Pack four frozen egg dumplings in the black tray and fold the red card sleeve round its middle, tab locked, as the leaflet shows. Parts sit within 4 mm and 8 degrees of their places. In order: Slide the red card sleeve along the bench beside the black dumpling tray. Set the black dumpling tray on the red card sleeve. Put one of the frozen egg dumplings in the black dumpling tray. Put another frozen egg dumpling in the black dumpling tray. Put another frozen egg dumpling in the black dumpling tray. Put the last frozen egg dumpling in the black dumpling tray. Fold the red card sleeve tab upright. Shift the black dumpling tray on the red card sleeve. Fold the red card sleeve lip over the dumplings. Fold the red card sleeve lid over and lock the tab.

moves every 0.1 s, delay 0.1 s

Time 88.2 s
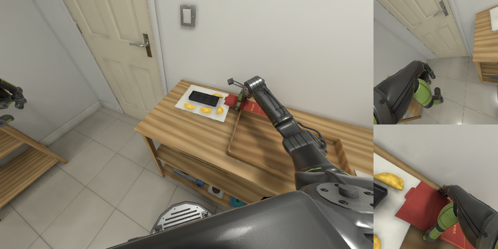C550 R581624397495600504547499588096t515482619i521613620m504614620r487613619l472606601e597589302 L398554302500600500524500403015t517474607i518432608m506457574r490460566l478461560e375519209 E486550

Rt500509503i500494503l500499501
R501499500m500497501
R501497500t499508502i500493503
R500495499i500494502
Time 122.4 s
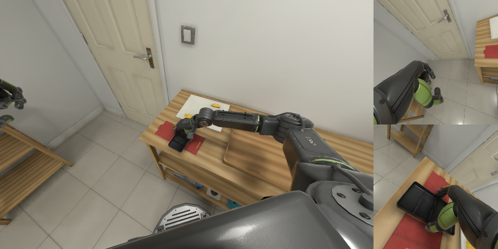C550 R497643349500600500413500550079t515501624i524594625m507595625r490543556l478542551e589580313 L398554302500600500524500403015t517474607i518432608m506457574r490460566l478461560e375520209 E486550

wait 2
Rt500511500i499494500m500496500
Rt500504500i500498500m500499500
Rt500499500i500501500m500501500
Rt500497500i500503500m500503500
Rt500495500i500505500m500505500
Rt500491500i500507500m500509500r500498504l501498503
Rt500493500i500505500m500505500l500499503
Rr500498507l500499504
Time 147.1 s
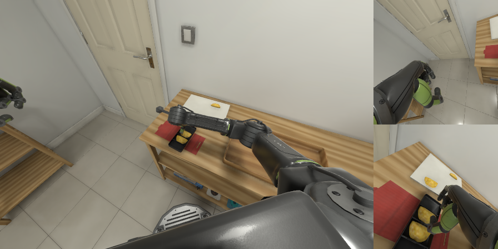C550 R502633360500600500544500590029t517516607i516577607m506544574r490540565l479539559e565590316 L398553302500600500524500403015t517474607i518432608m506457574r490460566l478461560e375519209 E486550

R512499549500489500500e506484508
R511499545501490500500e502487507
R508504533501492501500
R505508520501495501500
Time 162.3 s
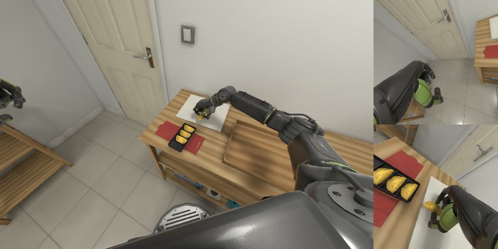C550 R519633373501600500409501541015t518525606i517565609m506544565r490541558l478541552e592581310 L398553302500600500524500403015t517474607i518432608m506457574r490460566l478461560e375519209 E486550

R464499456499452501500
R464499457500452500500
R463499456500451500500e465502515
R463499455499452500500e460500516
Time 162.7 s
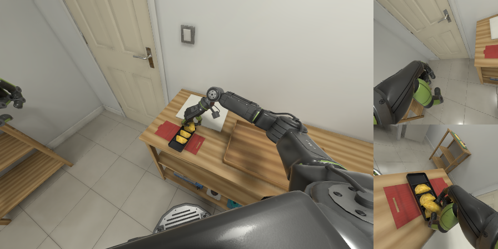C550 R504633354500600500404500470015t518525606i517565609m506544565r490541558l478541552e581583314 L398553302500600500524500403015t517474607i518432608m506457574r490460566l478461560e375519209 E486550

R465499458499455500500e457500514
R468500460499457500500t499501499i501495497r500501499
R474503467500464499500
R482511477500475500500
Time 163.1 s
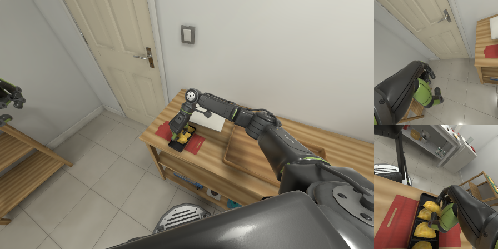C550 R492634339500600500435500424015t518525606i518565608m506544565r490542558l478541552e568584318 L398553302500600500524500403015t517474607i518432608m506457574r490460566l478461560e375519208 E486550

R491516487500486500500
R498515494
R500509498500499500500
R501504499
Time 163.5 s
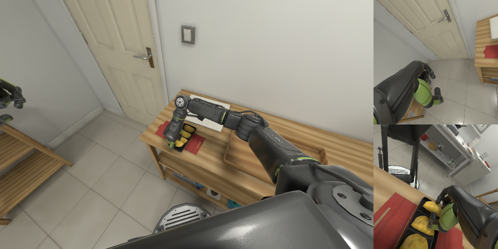C550 R488640334500600500450500413015t518525606i518565608m506544565r490542557l478541552e559586319 L398553302500600500524500403015t517474607i518432608m506457574r490460566l478461560e376519209 E486550

hold
hold
hold
R501500500
R501503501
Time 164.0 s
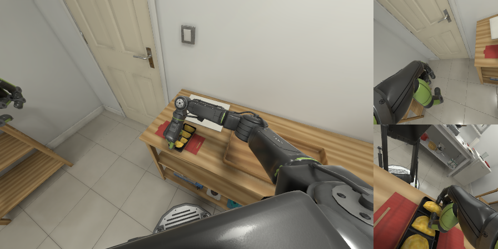C550 R488641334500600500450500413015t518525606i518565608m506544565r490542557l478541552e559586318 L398553302500600500524500403015t517474607i518432608m506457574r490460566l478461560e375519209 E486550

R501504501500499500500
R501504500
R501504499
R501504499
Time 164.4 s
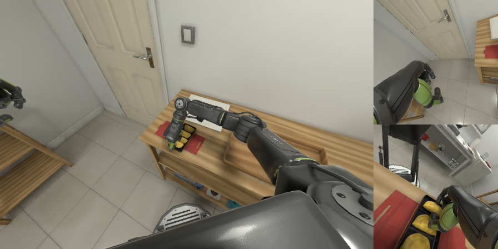C550 R488643335501600500451500413015t518525606i518565608m506544565r490542557l478541552e558587318 L398553302500600500524500403015t517474607i518432608m506457574r490460566l478461560e375519209 E486550

R501504499
R501499499
hold
hold
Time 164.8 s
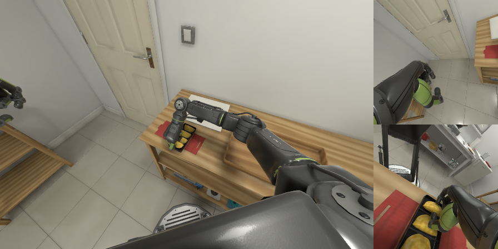C550 R488643335500600500451500413015t517525606i518565607m506544565r490542557l478541552e558587318 L398553302500600500524500403015t517474607i518432608m506457574r490460566l478461560e375519209 E486550

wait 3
R502498499t499501500i500497499
Rt500501500i500499500
R501498500t500498500i500502500
Rt500496500i500504500
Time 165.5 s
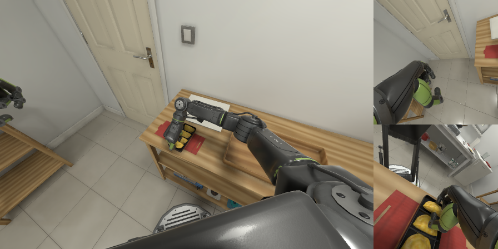C550 R488643334501600500451500413015t517525607i517565608m506544565r490542557l478541552e558587318 L398553302500600500524500403015t517474607i518432608m506457574r490460566l478461560e375519209 E486550

Rt499493501i499508499m500500502r500499501l500500501
R501499499t499497500i499507500m500499505r500500502
Rm500500506r500499506l500498505
R501498499m500500506
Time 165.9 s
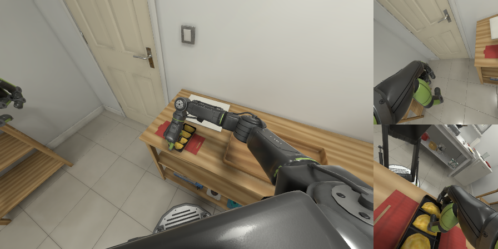C550 R488643335500600500451500413024t517519607i517573607m506543568r490542559l478541553e558587318 L398553302500600500524500403015t517474607i518432608m506457574r490460566l478461560e375519209 E486550

R501494499m500500505r500500504l500500503
R501488499r500500502l501500502
R501479499r500500502l501500502
R501473500
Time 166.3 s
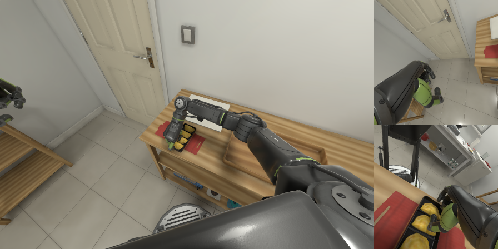C550 R488639334501600500451500413023t516520607i517573608m506543574r490541564l478539558e559585319 L398553302500600500524500403015t517474607i518432608m506457574r490460566l478461560e375519209 E486550

R501476500
R501484499r500499501l500500501
R501491499
hold
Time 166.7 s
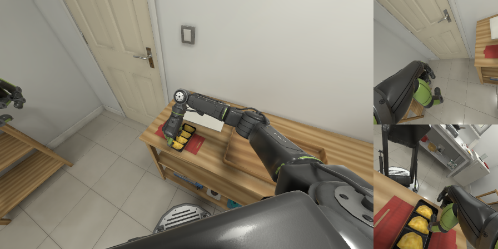C550 R488631335501600500451500413023t516520607i517573608m506543574r490540566l479539559e559583320 L398553302500600500524500403015t517474607i518432608m506457574r490460566l478461560e375519209 E486550

hold
hold
Lt504498501i499496502m500500501
Lt525485503i499482509m499501515r500501507l501500501
Lt543467495i501456508m497471545r498493532l500500514
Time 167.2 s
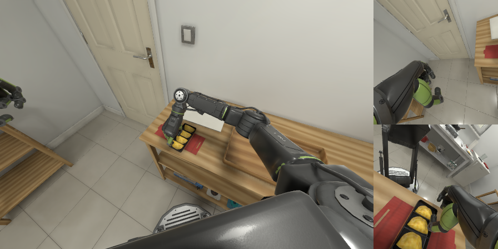C550 R488631335501600500451500413023t516520607i517573608m506543574r490540566l479539560e559583320 L398553302500600500524500403014t524471608i517427611m506457578r490460567l479461560e375519209 E486550

Lt545450482i504439495m497419544r494453553l492478540
Lt523442469i510444480m499398515r491408534l483435537
Lt497450468i508472485m501421487r490406502l478421512
Lt488469479i506491492r499443483l487441490
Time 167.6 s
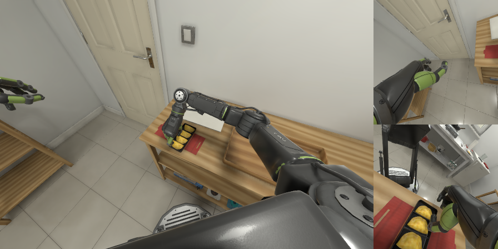C550 R488631335501600500451500413023t516520607i517573608m506543574r490540566l479539560e559583320 L398553302500600500524500403034t568410582i524361602m504361614r481379616l463406604e375519209 E486550

Lt491488492i502500501m500492494l498482491
Lt496502505i502506506m500520511r503504503l501497497
Lt493512514i502516513m500576514r504554517l503522511
Lt485518518i503519514m501604477r507595491l512562503
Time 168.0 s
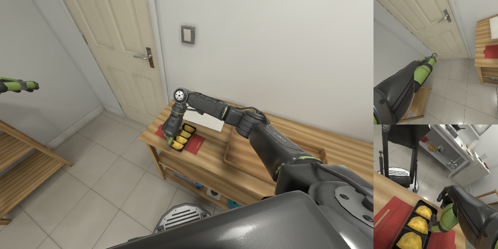C550 R488631335501600500451500413023t516520607i517573608m506543574r490540566l479539560e559583320 L398553302500600500524500403013t556401580i527367608m504379622r483375613l461389595e375519209 E486550

Lt479519514i502522513m501581443r507589452l517576473
Lt481513508r504549442l513553452
Ll507519462
Lt496502500i499504502m500499493l503500483
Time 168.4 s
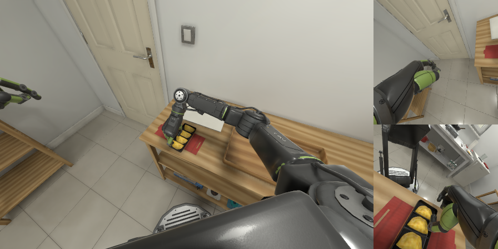C550 R488631335501600500451500413023t516520607i517573608m506543574r490540566l479539560e559583320 L398553302500600500524500403000t534420595i529388620m505460566r490464565l477463560e375519209 E486550

Lt500502500m500500497r500499494l501499495
R502496499 Lt500502500
R502490499 Lm500500499
R501486500500501500500t501506500i501495500 Lt500501500r500499499l500500499
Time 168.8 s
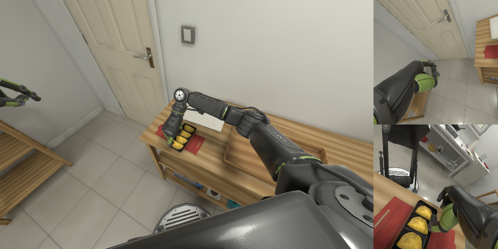C550 R488629334501600500451500413023t516520607i517573608m506543574r490540566l479539560e560582320 L398553302500600500524500403000t533422595i528390621m505460564r490463559l478462555e375519208 E486550

R500488500500502500500
R498492502500507499500i500495500
R496496505500515498500i500495500 Lt499500500
R493498509499524497500
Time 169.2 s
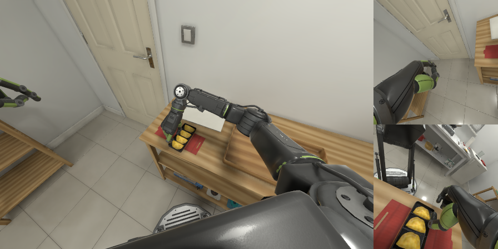C550 R486626336502600500441501419015t517526607i517568608m506543574r490540566l479539560e560581321 L398553302500600500524500403000t533422594i528390622m505460564r490462559l478462554e375519209 E486550

R490499512498532497500t500501500e506499500
R487499515498536496500t500502500
R487499516498538496500t500501500
R487499516497540497500t500501499i501497499m500500499r500500499l500500499
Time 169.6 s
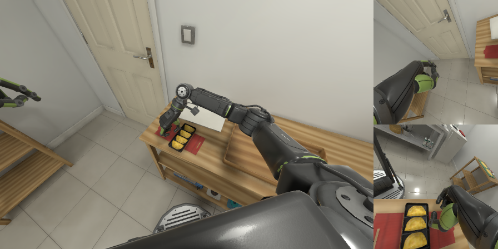C550 R481626342507600494409504458012t517528607i517565608m506543574r490540566l479539560e562581320 L398553302500600500524500403000t532422594i528390622m505460564r490462559l478462554e375519208 E486550

R487499516497540498500t500502499i500499500m500500501r500500501l501500500
R487499515496540498500i500498499m500501500r500500499
R488499515495539498500t500501500i499501500m500500501r500500501
R490499514496535499500
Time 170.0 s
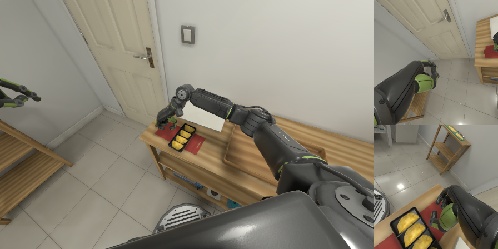C550 R476626348506599485401507510009t517529606i518564607m506544574r490540566l479539559e563582320 L398553302500600500524500403000t532422594i528390622m505460564r490462559l478462554e375519209 E486550

R491498511497529500500i500501501e498498501
R494499507498521500500e497497502
R498499503499511500500
R500499501499505501500
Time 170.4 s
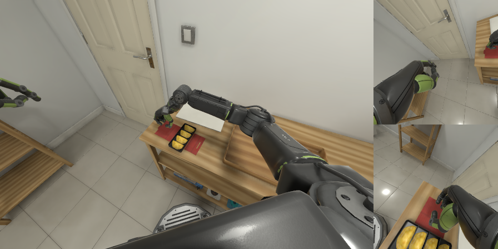C550 R472626352500598479412510546010t517529606i518565608m506543574r490540566l479539560e563581320 L398553302500600500524500403000t532422594i528390622m505460564r490462559l478462554e375519209 E486550

hold
hold
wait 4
R502499499
hold
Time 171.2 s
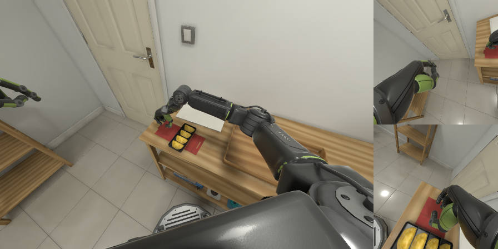C550 R472626352499598479413509548010t517529606i518565608m506543574r490540566l479539560e563581320 L398553302500600500524500403000t532422594i528390622m505460564r490462559l478462554e375519209 E486550

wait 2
L501499499
L500500499
L497503500501498499500
L494505501502497498500
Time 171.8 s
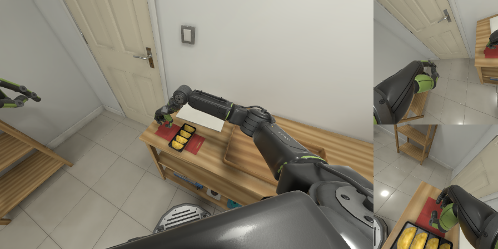C550 R472626352499598479413509548010t517529606i518565608m506543574r490540566l479539560e563581320 L397554302501600501525500403000t532422594i528390622m505460564r490462559l478462554e375520208 E486550

L492508502503497498500e497510496
L490512503504496497500e497511495
L489515503505495496500e496516495
R501499499 L489518504505495495500e495520495
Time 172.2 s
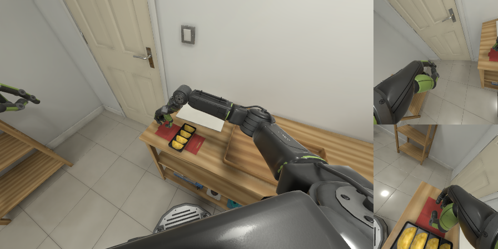C550 R472626352499598479413509548010t517529606i518565608m506543574r490540566l479539560e563581320 L393559304505600506531504405000t532422594i528390622m505460564r490462559l478462554e373526206 E486550

L490522506505495495500e494523497
L492525508506495495500e494526498
L495529509506496494500e495528500
L500532510506497493500e495532500
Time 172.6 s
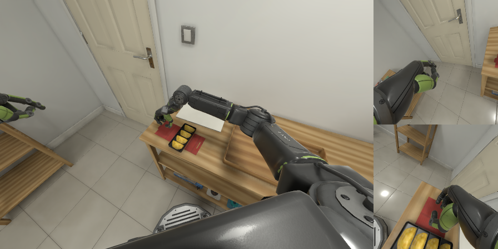C550 R472626352499598479413509548010t517529606i518565608m506543574r490540566l479539560e563581320 L390571308513598515538509408000t532422594i528390622m505460564r490462559l478462554e371537205 E486550

L504533511506498493500e496532504
L507535512505499494500e497534506
L511536512503501496500e497536510
L516538513501503497500e499537515
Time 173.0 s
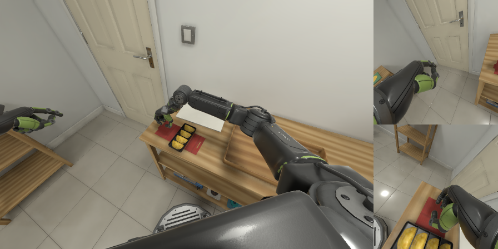C550 R472626352499598479413509548010t517529606i518565608m506543574r490540566l479539560e563581320 L392587314522595521540511409000t532422594i528390622m505460564r490462559l478462554e370552208 E486550

L523536516502505497500e500534517
L529536516501506498500e502532522
L537534518501508499500e503531526
L543531519502510500500e505527531
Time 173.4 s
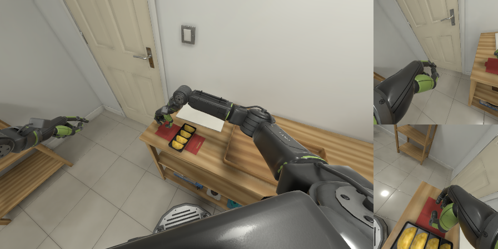C550 R472626352499598479413509548010t517529606i518565608m506543574r490540566l479539560e563581320 L405602321528594520531511406000t532422594i528390622m505460564r490462559l478462554e370566217 E486550

L548528518503511501500e506524531
L552524517503513502500e508522534
L556521515503514503500e509518536
L557518512504515504500e510512537
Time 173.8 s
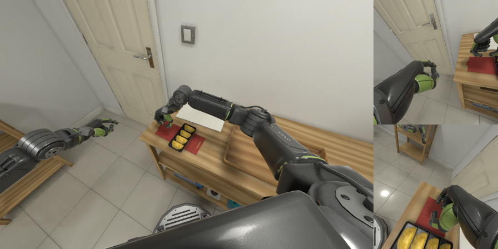C550 R472626352499598479413509548010t517529606i518565608m506543574r490540566l479539560e563581320 L427613329529594518512516402000t532422594i528390622m505460564r490462559l478462554e373576232 E486550

L555515509505515505500e510507536
L554513506505515506500e511504536
L552511503505515506500e512502534
L549510500505516506500e513500533
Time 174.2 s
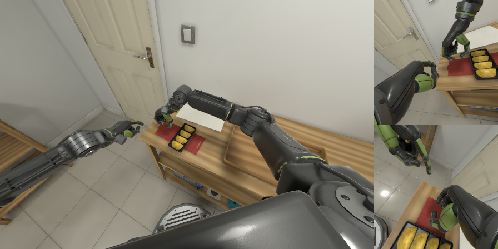C550 R472626352499598479413509548010t517529606i518565608m506543574r490540566l479539560e563581320 L450620332525595519488523403000t532422594i528390622m505460564r490462559l478462554e378578247 E486550

L543509498504515507500e512498530
L538508497504514507500e512496528
L533507496505512506500e511495524
L528507494504511506500e510494521
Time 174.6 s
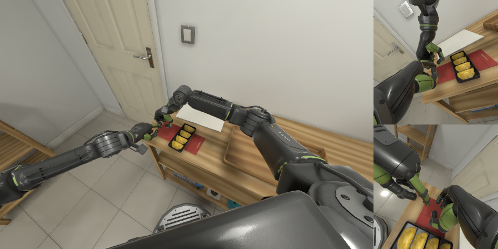C550 R472626352499598479413509548010t517529606i518565608m506543574r490540566l479539560e563581320 L466624331519596521466526410000t532422594i528390622m505460564r490462559l478462554e383576258 E486550

L523505494503510505500e509494518
L518504495503508505500e508495515
L514504496503506504500e506495512
L510502496502505503500e505495509
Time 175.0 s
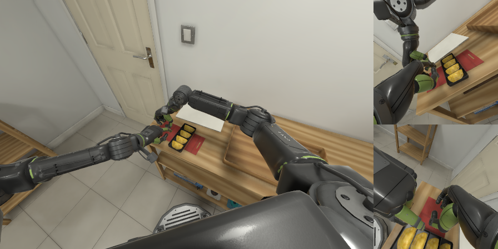C550 R472626352499598479413509548010t517529606i518565608m506543574r490540566l479539560e563581320 L474626329515596523453528416000t532422594i528390622m505460564r490462559l478462554e386574265 E486550

L506501497e502497505
hold
L501499499500501500500
hold
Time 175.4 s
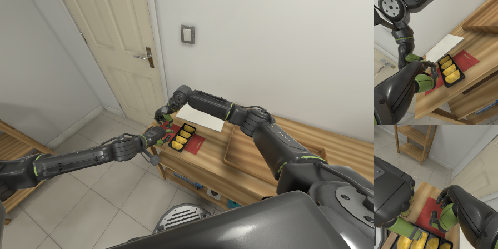C550 R472626352499598479413509548010t517529606i518565608m506543574r490540566l479539560e563581320 L475627329514596523450527418000t532422594i528390622m505460564r490462559l478462554e387573266 E486550

hold
R494506503 L493507503
R486516508 L485517507
R476529512 L476529512500499500500
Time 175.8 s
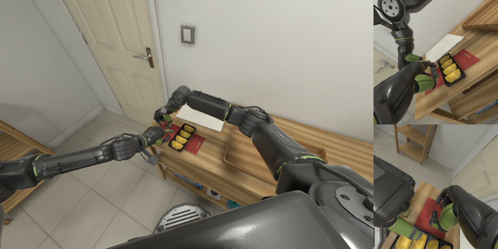C550 R469629354499598478412509547010t517529606i518565608m506543574r490540566l479539560e558582320 L472630330514596523450527418000t532422594i528390622m505460564r490462559l478462554e385574265 E486550

R472536514501500499500 L473535514
R481530509 L481530509
R494516503 L493517502
R501506500 L500506499
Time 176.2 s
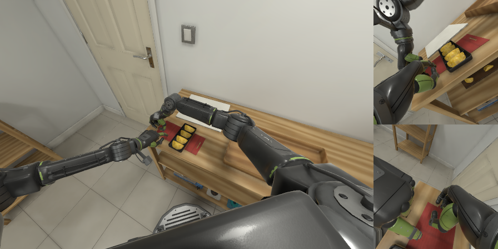C550 R461641358500598479413510547010t517529606i518565608m506543574r490540566l479539560e548586318 L465643334514596523450527418000t532422594i528390622m505460564r490462559l478462554e386578261 E486550

hold
hold
hold
hold
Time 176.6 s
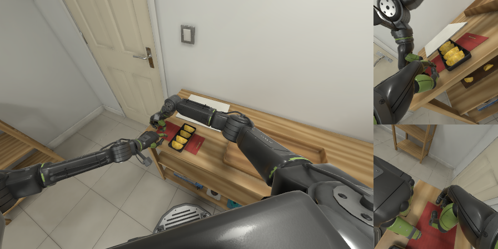C550 R461642358500598479413510547010t517529606i518565608m506543574r490540566l479539560e547586318 L464643334514596523451527418000t532422594i528390622m505460564r490462559l478462554e386579261 E486550

hold
R500498499
hold
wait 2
L501503499
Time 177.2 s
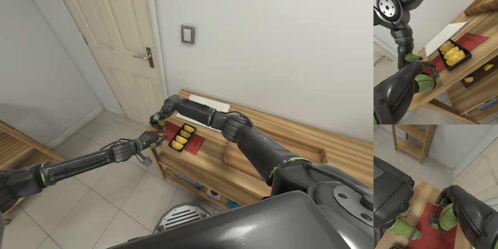C550 R461642358500598479413510547010t517529606i518565608m506543574r490540566l479539560e547586318 L465643334514596523451527418000t532422594i528390622m505460564r490462559l478462554e386579261 E486550

L502509499500501500500
L504513498
L504514497500501500500
L503511498
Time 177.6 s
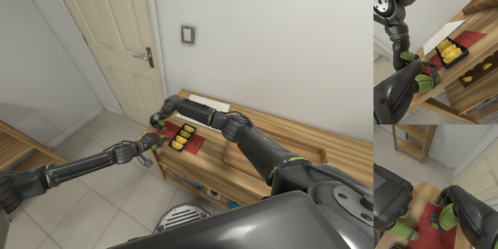C550 R461642358500598479413510548010t517529606i518565608m506543574r490540566l479539560e547586318 L465648334515596523450527418000t532422594i528390622m505460564r490462559l478462554e387582261 E486550

L502508499
L501507499500500501500i501501500
hold
L501506499
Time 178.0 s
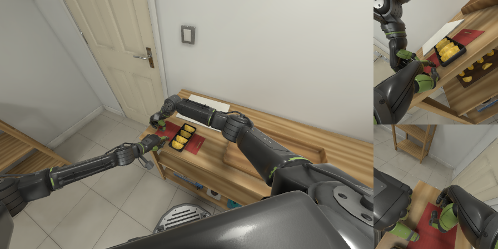C550 R461642358500598479413510548010t517529606i518565608m506543574r490540566l479539560e547586318 L466650335515596525449529419000t532422594i528388620m505460564r490462559l478462554e388584261 E486550

hold
R501499500 L501505499
L501506499
Li501504502
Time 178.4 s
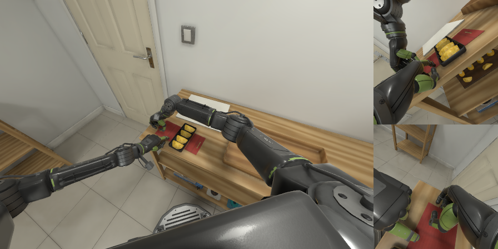C550 R461642359500598479413510548010t517529606i518565608m506543574r490540566l479539560e547586318 L466650335516595525450530419000t532422594i529387619m505460564r490462559l478462554e388585260 E486550

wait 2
Li501506503
R500500500 L501506498i501507503
R498501502 Li500508503
R498502502500501501500 Li500509504
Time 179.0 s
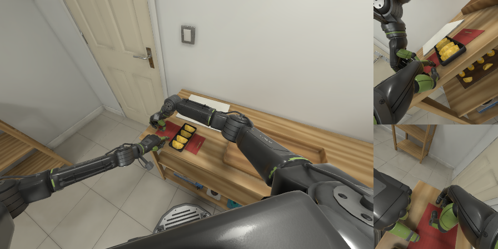C550 R460642359500598479413510547010t517529606i518565608m506543574r490540566l479539560e546586318 L466650335516595526450530419000t532422594i530386620m505460564r490462559l478462554e388585260 E486550

R500503501 Li500510504
R502505500 Li500510504
R502505500 L502507498i500511504
R501505500 Li500510504
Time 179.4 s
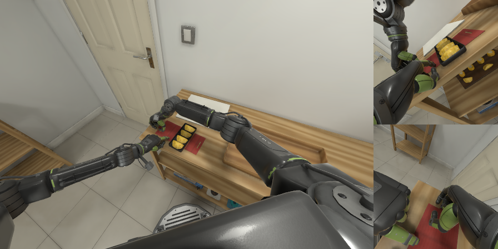C550 R460644359499598479413509548010t517529606i518565608m506543574r490540566l479539560e545587318 L466650335516595526450531419000t532422594i529387620m505460564r490462559l478462554e388585260 E486550

R501504500
R501504499 Li500510504
R501505499 Li500509503
R501505500
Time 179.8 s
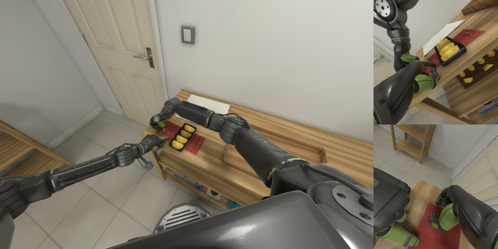C550 R460646359499598479413509548010t517529606i518565608m506543574r490540566l479539560e545588317 L466650335517595526450531419000t532422594i529388621m505460564r490462559l478462554e388585260 E486550

R501505500
R501505499 Li499511503
R501499500
Li499512504
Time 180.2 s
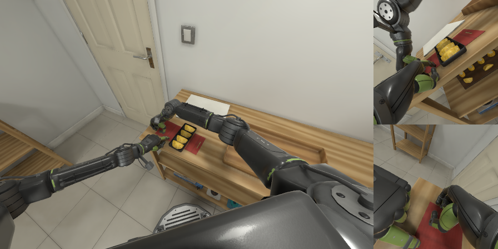C550 R460648360498598479413509548009t517529606i518564607m506543574r490540566l479539560e544588317 L466650335517595526450531419000t532422594i529388621m505460564r490462559l478462554e388585260 E486550

R501499499 Li500512504
Li500513504
L500508497
hold
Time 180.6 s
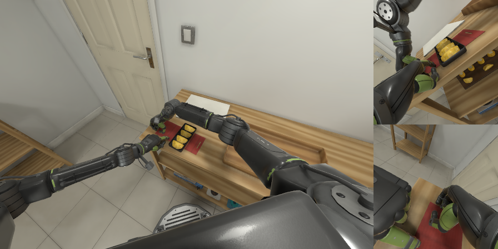C550 R460648359499598479413509548010t517529606i518565608m506543574r490540566l479539560e544588317 L466650335517595526450531419000t532422594i529389621m505460564r490462559l478462554e388585260 E486550

hold
R503499499 Li499513504
R504500498
R505500498
R505500497499499499500 Li500514504
hold
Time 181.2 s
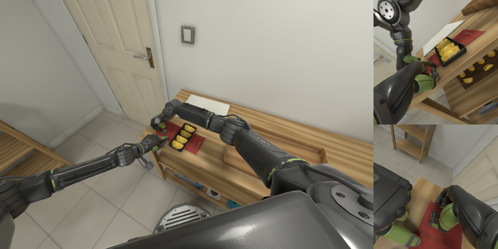C550 R461648359499598479413509548011t517529606i518566608m506543574r490540566l479539560e545589317 L466650335517595526450531419000t532422594i529389621m505460564r490462559l478462554e388585260 E486550

R504501498i500497499
R503501498500500500500i500496499
hold
R503501499i500495498 Li499514505
